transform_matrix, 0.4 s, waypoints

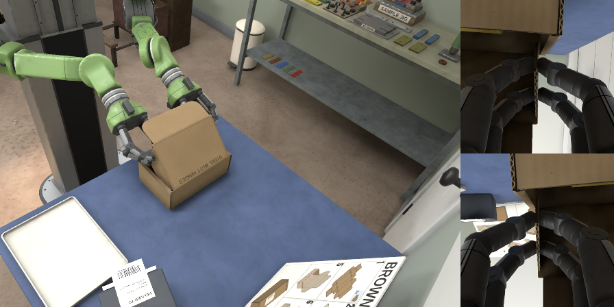R 506 -82 110, 90 -3 -44, 6 100 4, 0, tips 18 -6 145, 18 7 146, -18 7 146, -18 -5 146. L 508 99 111, 90 1 -44, -2 100 -3, 0, tips 18 5 146, 18 -8 146, -18 -6 146, -18 6 146. Base. Camera 954 -403 700, -41 58 -71, 71 69 16
right matrix: -0.437 0.058 0.897 0.506 0.062 0.998 -0.034 -0.082 -0.897 0.041 -0.440 0.110; gripper: 0.000; thumb: 0.018 -0.006 0.145; index: 0.018 0.007 0.146; middle: -0.018 0.007 0.146; ring: -0.018 -0.005 0.146
left matrix: -0.443 -0.023 0.896 0.508 -0.040 0.999 0.006 0.099 -0.896 -0.033 -0.444 0.111; gripper: 0.000; thumb: 0.018 0.005 0.146; index: 0.018 -0.008 0.146; middle: -0.018 -0.006 0.146; ring: -0.018 0.006 0.146
base: 0.000 0.000 0.000

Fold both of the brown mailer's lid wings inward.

right matrix: -0.437 0.057 0.898 0.504 0.062 0.998 -0.033 -0.081 -0.897 0.041 -0.439 0.106; thumb: 0.018 -0.008 0.146; index: 0.018 0.008 0.146; middle: -0.018 0.008 0.146; ring: -0.018 -0.007 0.146
left matrix: -0.442 -0.018 0.897 0.507 -0.034 0.999 0.003 0.099 -0.896 -0.029 -0.442 0.106; thumb: 0.018 -0.016 0.133; index: 0.018 0.023 0.127; middle: -0.018 0.022 0.127; ring: -0.018 -0.023 0.127
